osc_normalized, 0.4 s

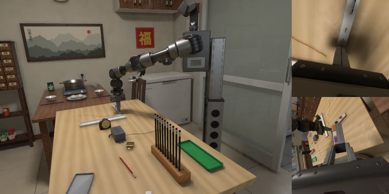R 543 -211 1014, 29 71 -64, 29 -71 -64, 31. L 629 137 834, -1 0 -100, -84 -54 0, 0. Base. Camera 182 1491 1309, 16 -95 -26, -99 -15 -4

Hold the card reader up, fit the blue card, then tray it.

[0.001, 0.018, -0.005, 0.000, 0.000, 0.000, 1.00, -0.007, 0.001, 0.056, 0.000, 0.000, 0.000, 0.99, 0.000, 0.000, 0.000]
